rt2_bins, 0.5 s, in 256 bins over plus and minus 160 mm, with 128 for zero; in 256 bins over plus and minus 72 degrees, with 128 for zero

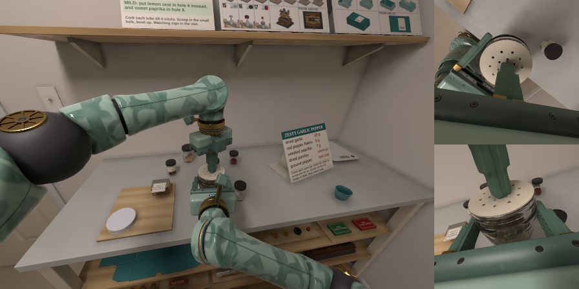R 549 -37 172, 98 -4 -17, -4 -100 -1, 84. L 550 -40 221, 0 0 -100, 51 -86 0, 0. Base. Camera 171 -11 506, 87 -10 -48, -12 -99 0

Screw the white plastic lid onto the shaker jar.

0 128 128 128 128 128 128 83 129 162 158 129 128 126 82 128 128 128
